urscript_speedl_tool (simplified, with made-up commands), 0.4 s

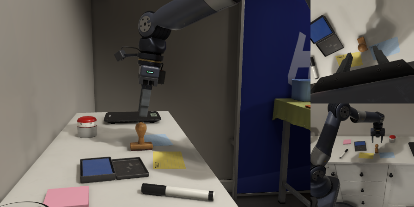R -34 149 816, -15 99 -1, -9 0 100, 62. Camera 261, 0 16 99, 100 0 0

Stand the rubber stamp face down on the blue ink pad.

speedl(in_tool([0.001, 0.000, 0.114, 0.03, 0.00, -0.02]), a=5)
rq_move(112)
